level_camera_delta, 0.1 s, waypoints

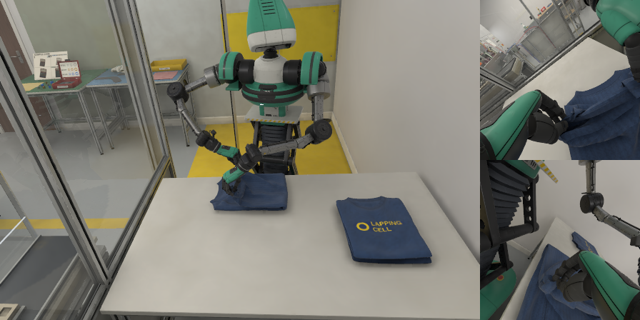R -86 872 1346, 26 97 -4, 95 -26 -16, 0, tips 12 50 120, 23 54 125, 3 59 127, -13 50 122, -27 52 109. L -106 874 1148, -1 100 0, 100 1 2, 0, tips 19 -42 123, 23 -57 126, 4 -56 125, -13 -50 122, -28 -51 109. Base. Camera 977, -4 53 85, 100 8 0

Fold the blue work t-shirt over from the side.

R492510501499500500500t507523486i496482491m502485493r500500500l499501500 L492509501499500500501t501469483i497523490m501511495r500500500l500500500 B500500500
